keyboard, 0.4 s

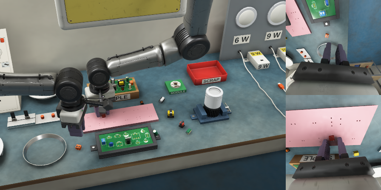R -151 860 952, 0 100 1, -93 0 -36, 25. L -201 765 761, 0 100 0, -12 0 -99, 17. Base. Camera 1703, 0 64 77, 100 0 0

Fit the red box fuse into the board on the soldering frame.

R> x25
